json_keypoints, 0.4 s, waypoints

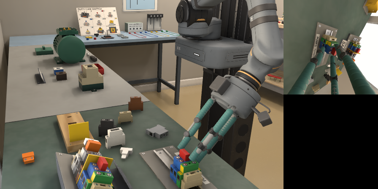R 409 483 73, 66 0 -76, 38 87 33, 43. Base. Camera 756 975 437, -37 -86 -35, -92 40 1
{"arm": {"points": [330.0, 482.5, 163.7, 396.8, 455.2, 62.8, 420.6, 509.8, 83.5]}, "base": [0.0, 0.0, 0.000]}

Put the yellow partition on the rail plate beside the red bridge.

{"arm": {"points": [316.5, 481.8, 304.4, 383.2, 454.5, 203.4, 407.1, 509.1, 224.1]}, "base": [0.0, 0.1, 0.000]}
